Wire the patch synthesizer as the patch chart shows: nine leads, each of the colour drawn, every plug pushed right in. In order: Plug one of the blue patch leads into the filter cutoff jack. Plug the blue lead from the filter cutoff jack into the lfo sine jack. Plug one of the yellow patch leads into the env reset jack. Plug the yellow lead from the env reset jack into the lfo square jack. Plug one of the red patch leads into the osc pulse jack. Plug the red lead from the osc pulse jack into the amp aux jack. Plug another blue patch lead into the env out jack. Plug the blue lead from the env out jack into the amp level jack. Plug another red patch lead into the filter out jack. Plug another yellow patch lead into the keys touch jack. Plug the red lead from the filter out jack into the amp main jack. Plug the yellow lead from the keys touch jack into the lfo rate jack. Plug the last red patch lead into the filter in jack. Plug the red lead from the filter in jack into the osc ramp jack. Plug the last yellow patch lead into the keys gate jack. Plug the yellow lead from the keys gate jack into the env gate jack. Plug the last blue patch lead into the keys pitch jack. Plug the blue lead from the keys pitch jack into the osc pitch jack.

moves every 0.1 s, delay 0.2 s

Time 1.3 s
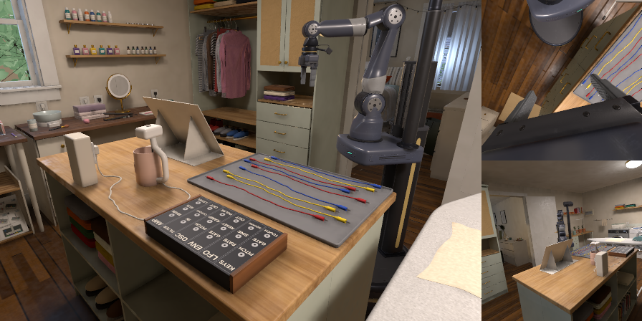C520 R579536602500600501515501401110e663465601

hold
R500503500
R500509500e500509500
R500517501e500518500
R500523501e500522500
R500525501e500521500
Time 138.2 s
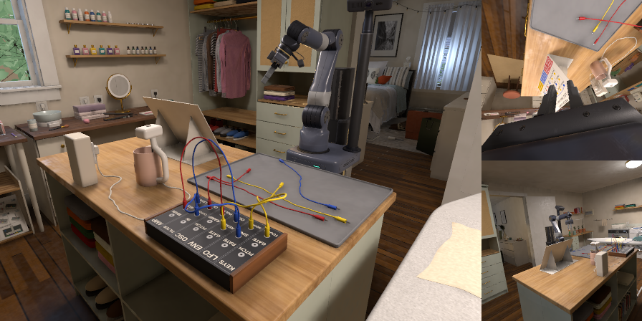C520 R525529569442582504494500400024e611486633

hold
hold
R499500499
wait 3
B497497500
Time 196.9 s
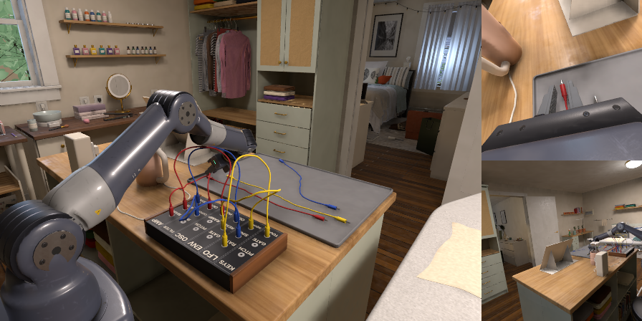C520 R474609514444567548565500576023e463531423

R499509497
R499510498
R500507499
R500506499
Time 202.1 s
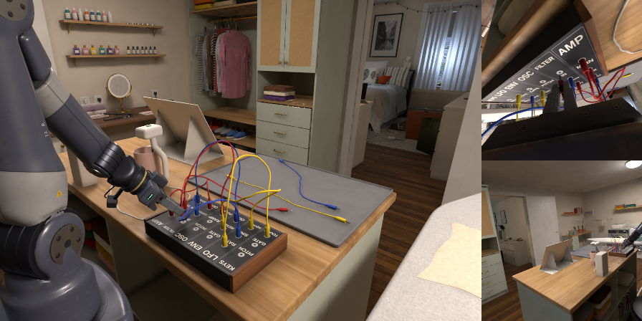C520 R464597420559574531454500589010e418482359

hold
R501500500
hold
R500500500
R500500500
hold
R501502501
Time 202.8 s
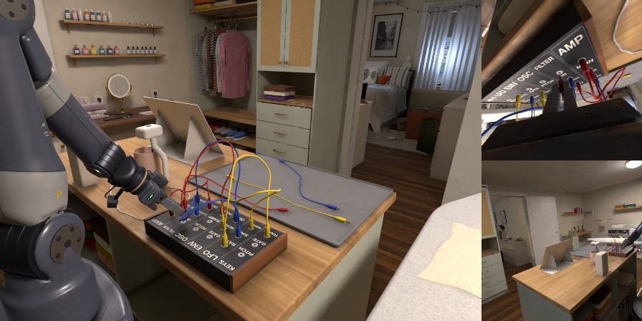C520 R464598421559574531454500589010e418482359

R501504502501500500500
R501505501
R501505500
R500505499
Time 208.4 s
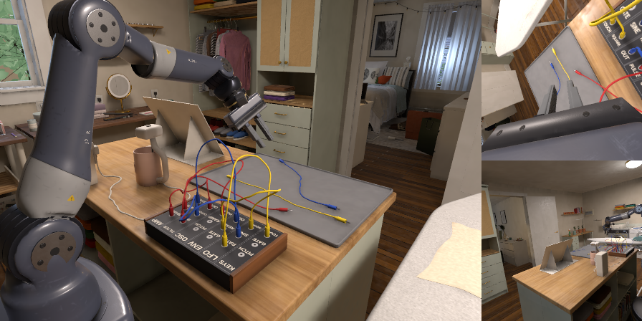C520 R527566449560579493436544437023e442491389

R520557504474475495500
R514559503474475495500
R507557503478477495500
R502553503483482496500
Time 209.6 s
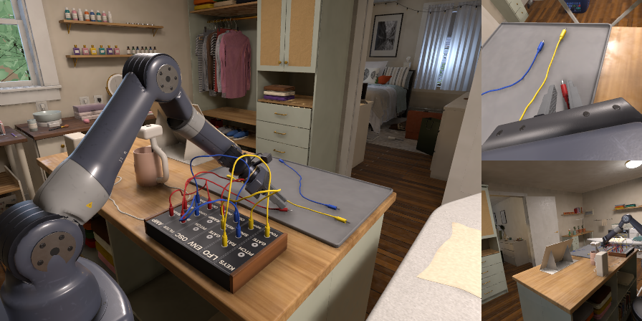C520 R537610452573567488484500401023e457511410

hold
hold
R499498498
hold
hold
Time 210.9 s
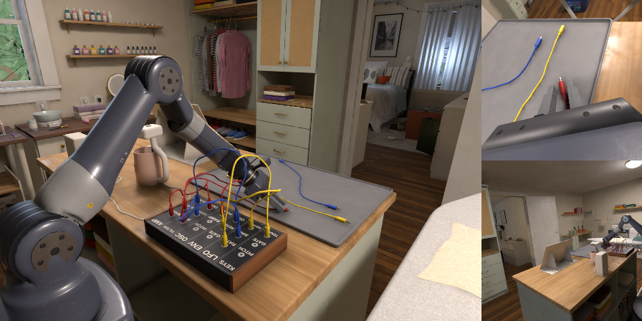C520 R536614452573567488484500401023e458513412

hold
R500503498500500500500
hold
R499503499
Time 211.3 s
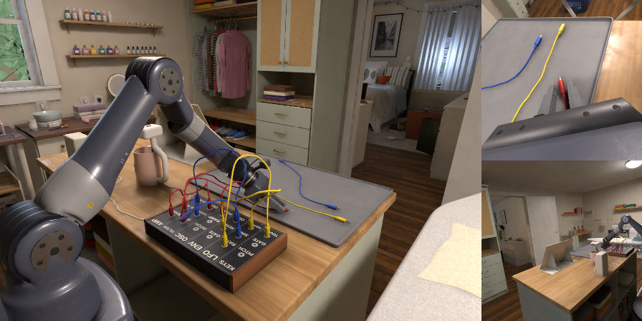C520 R536614452574567489485500401023e458513412

hold
hold
hold
R500503499500500501477
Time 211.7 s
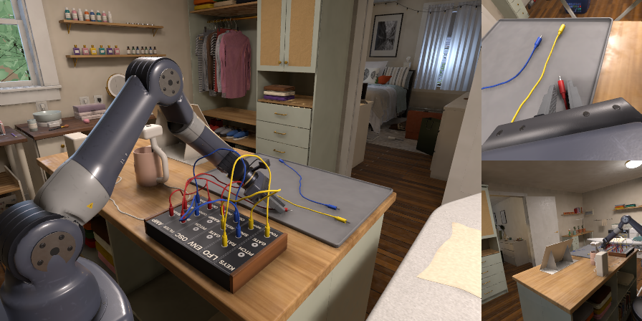C520 R536614452574566488485500401023e458513412

hold
hold
R500503498
hold
hold
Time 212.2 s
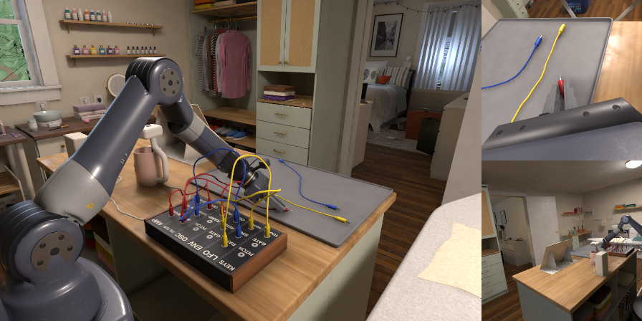C520 R536614452574566488485500401011e458513412

R498495498501501501500
R495480496502502502500
R489462498506505504500
R481449502512510507500
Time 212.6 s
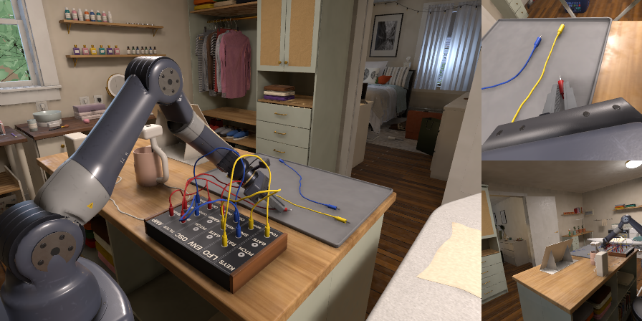C520 R535611451573567488484501401011e457511410

R473446510516514509500
R465449519517516510500
R460453526517516511500
R458455529518516511500
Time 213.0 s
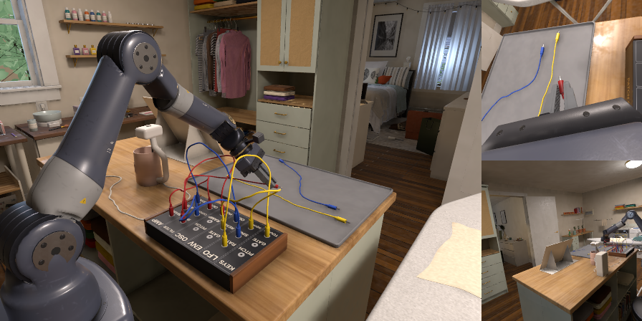C520 R525589456563577491464518408011e447499401

R457455530518516511500
R457456530517516510500
R455458527518516511500
R451460521519517512500
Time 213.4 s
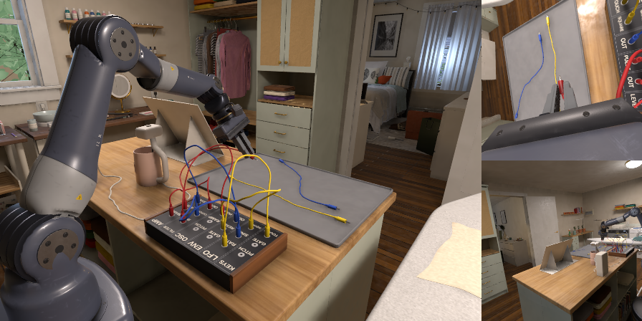C520 R507570469549587499440533427011e439494397

R447467505520518512500
R445479484520518511500
R446490467518517511500
R448497459517516511500
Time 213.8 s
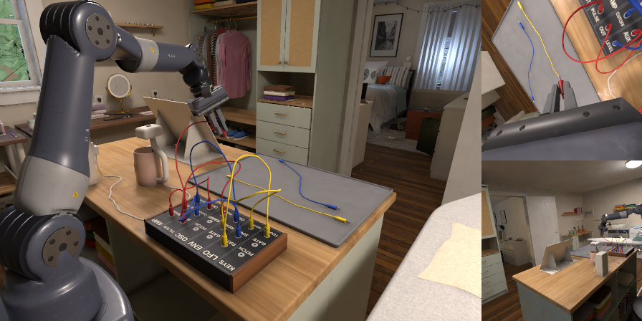C520 R484557471536592515419539456011e430487385

R451501455517516511500
R455501452517516511500
R471496449518517511500
R495491445519518512500
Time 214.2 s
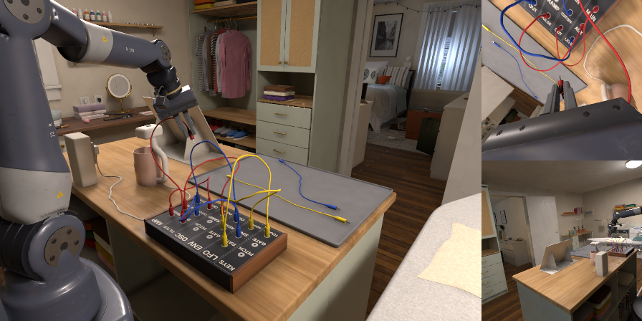C520 R463556453527591532406533487011e418482357

R517492447519518512500
R532500453519518511500
R536514462518517510500
R533534470516515509500
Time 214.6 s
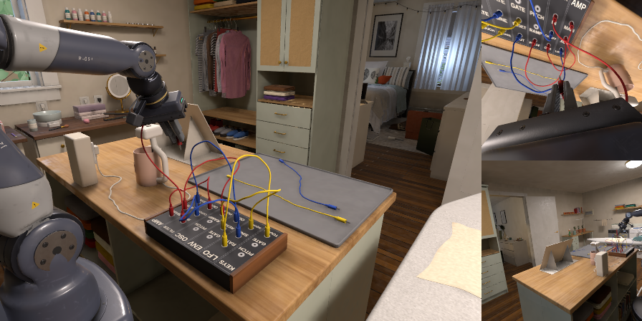C520 R468553431523583551403514520011e402485337

R527550478512511507500
R523559484506507504500
R518562491502503501500
R511560500
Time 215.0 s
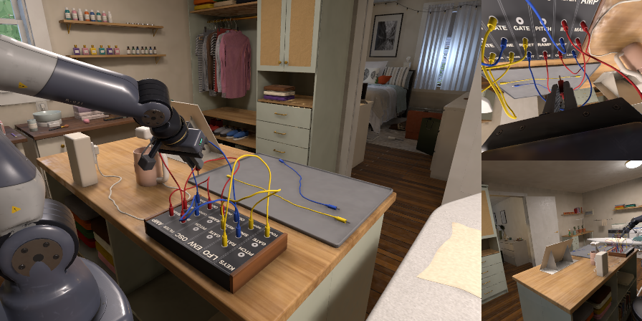C520 R479572420524575562407499537011e403483348

R505553505500500499500
R502540506
R501526503500500500500
R501511501
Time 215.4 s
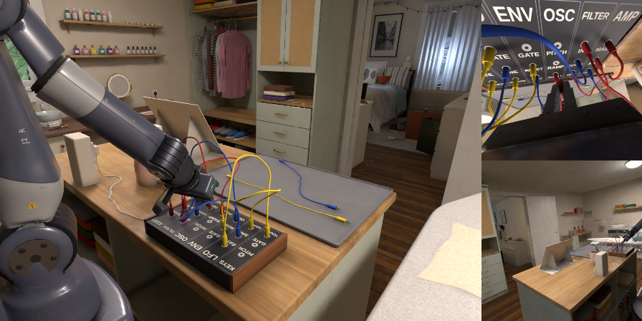C520 R482595421525575561408499538011e424482360

hold
hold
hold
hold
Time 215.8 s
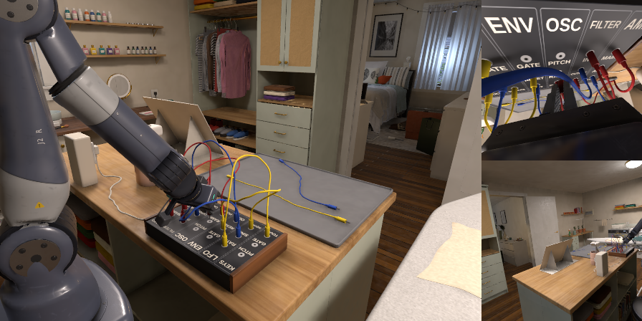C520 R482598421524575561408499538011e428482362

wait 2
R500500500
hold
R500502499
R500504498
R501505498
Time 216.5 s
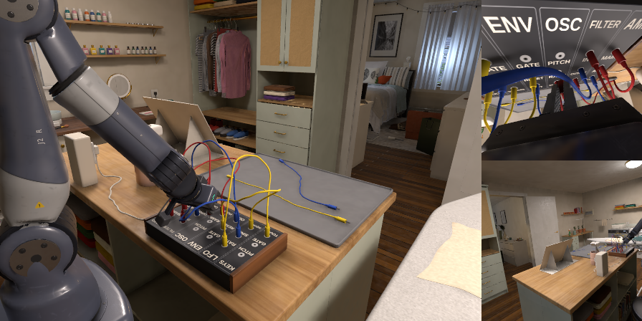C520 R482598421524575561408499538011e428482362

R501505499
R500505500
R500505500
R500506500
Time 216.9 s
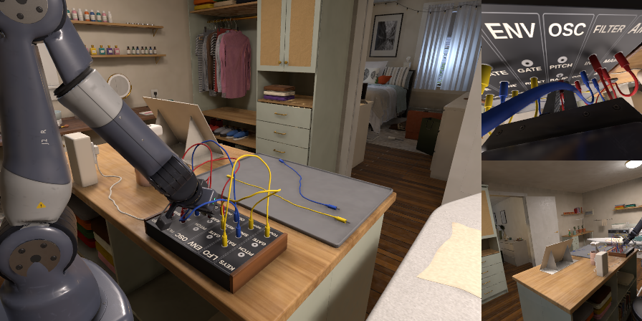C520 R482600420524575562407499538011e431483364

R500506500
R500506500499500500500
R500506500
R500508500
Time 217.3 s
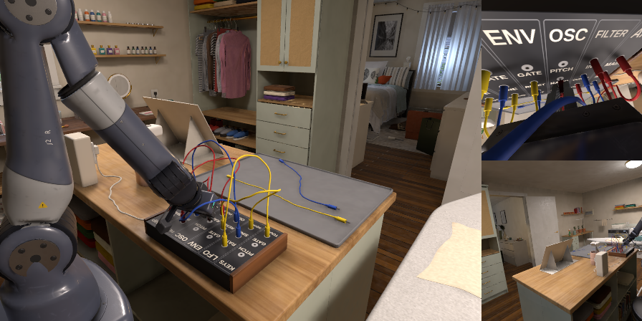C520 R482602420524575562407499538011e433483365

R500509500
R501508500
hold
R501504500
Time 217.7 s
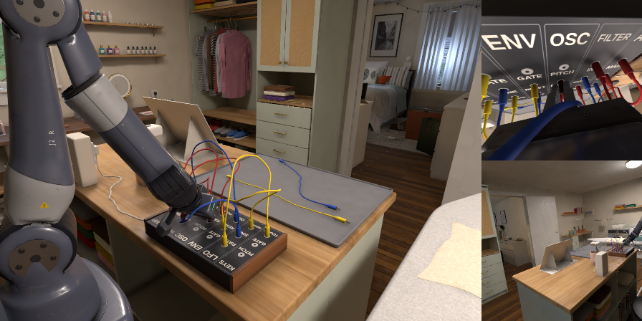C520 R482603420524575562407499538011e435484366

R501502500
hold
R501501500
hold
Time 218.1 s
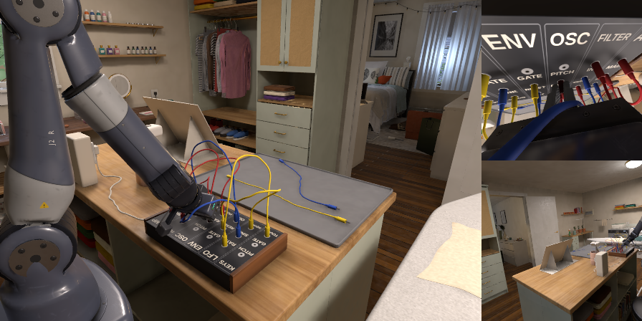C520 R482603420524575562407499538011e434484365

hold
R500500500500500500500
hold
hold
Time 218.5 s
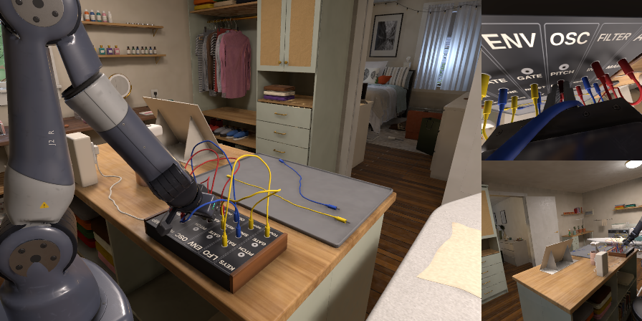C520 R482603420524575561407499538011e434484365

hold
R500500500500500500512
hold
R500501499
hold
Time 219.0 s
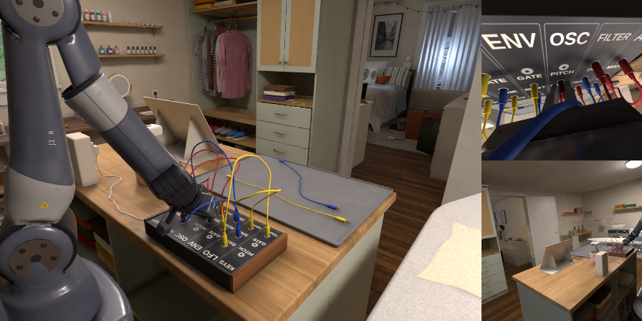C520 R482603421524575561407499538023e434484366

R500498499
R496487494
R491475488
R487465490500500501500
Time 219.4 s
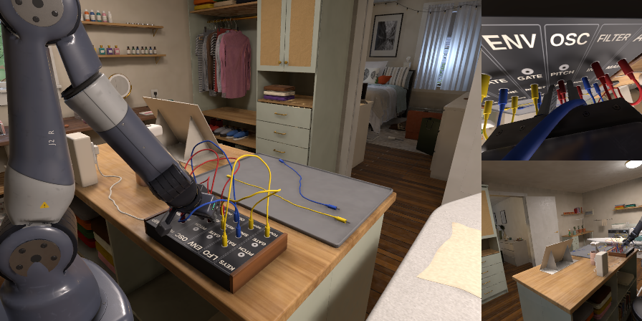C520 R482601420524575561407499538023e431483364

R486458499
R487450505
R491443505
R498438502498499500500
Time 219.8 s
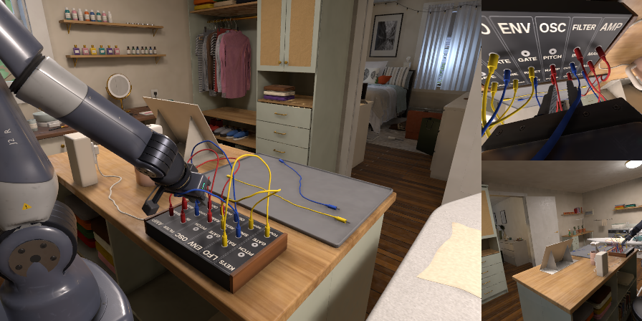C520 R476583419524575562407499538023e408482350

R505435499495498499500
R517439498488494498500
R530447497482490497500
R546461497479488496500
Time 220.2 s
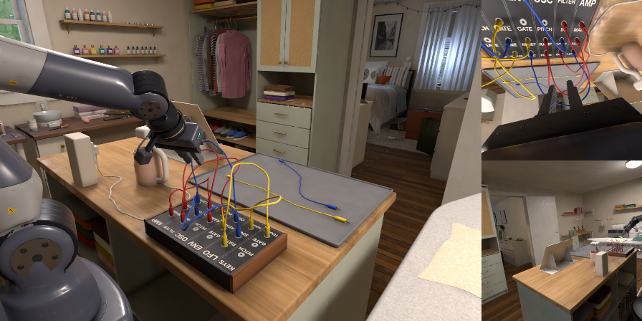C520 R479556419523579557406503533023e397485343

R558475497478488495500
R565486497478488495500
R567493498479487496500
R567504503479487496500
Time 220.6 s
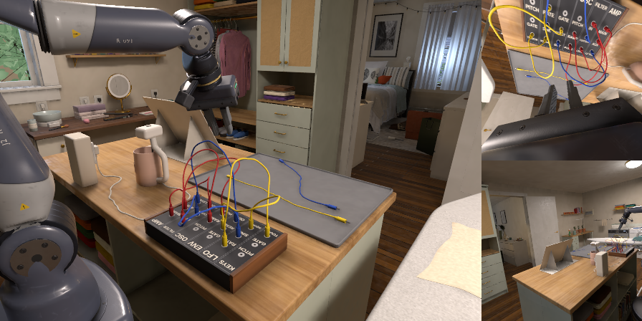C520 R502542418520592533402517512023e417482356

R566516507478487495500
R560527512478487494500
R555535516479487495500
R553539518479487495500
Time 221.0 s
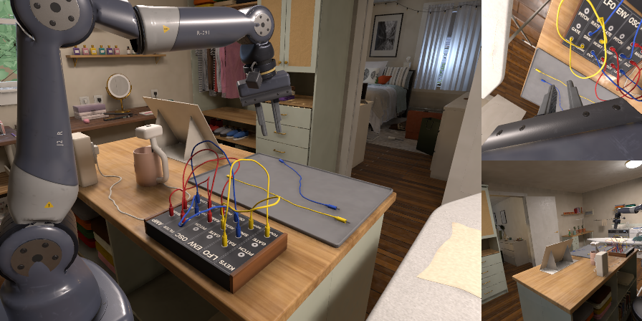C520 R529548420523597506404523487023e443487372

R553541518479487495500
R552540518480488495500
R551541518480488495500
R551543518479487495500
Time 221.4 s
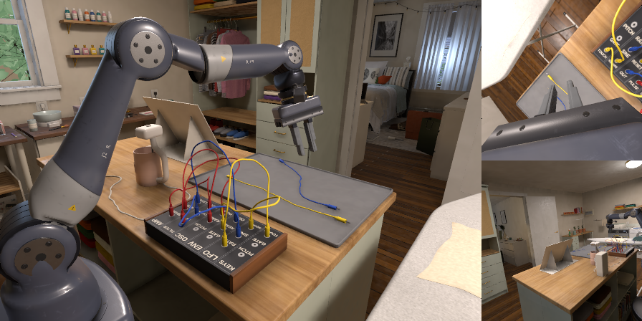C520 R552564428530593480410521463023e465502390

R548544517479487495500
R540550515479486495500
R530557512478486495500
R518559508480488495500
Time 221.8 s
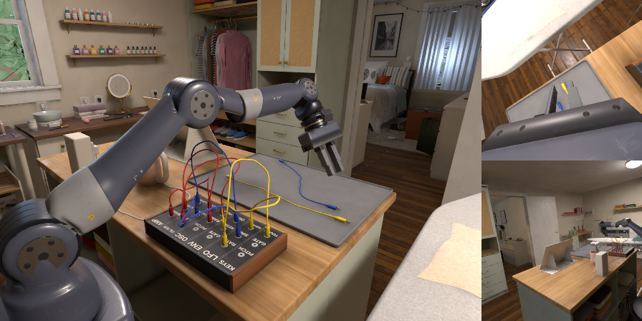C520 R572582435542581459420512441023e481530406

R508558504484490496500
R501548501490493498500
R499535501496496499500
R500519500
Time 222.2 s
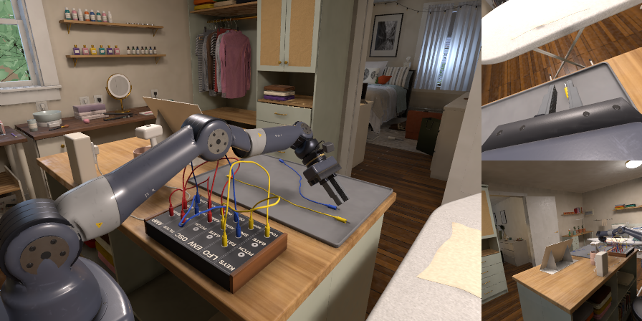C520 R577606437552568448430500429023e483546413

hold
hold
hold
R499500499
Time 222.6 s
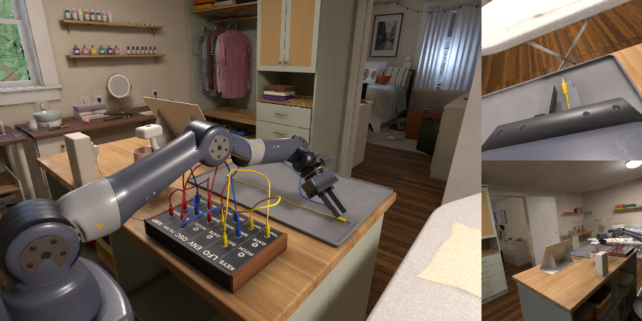C520 R577611437553567449431500428023e484548414

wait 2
R499502498
R498505496499499500500
R498507496
R499507498
R499506499
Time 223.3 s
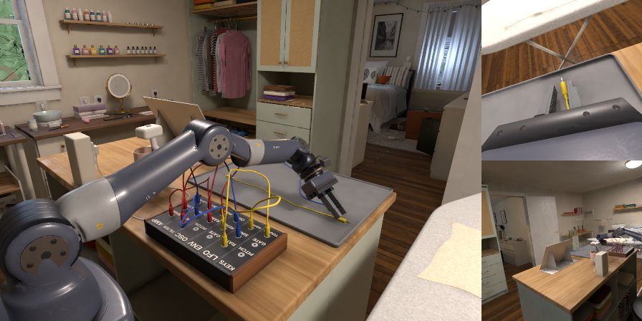C520 R577612436554567449431499427023e484547414

R500504500
R500502500
hold
hold
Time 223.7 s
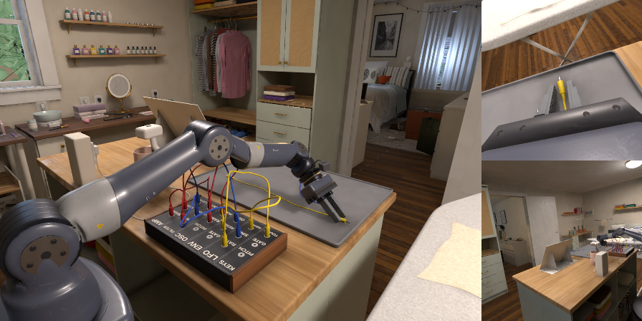C520 R577614436554567449431499427023e484548414

hold
hold
R499501499501500500477
hold
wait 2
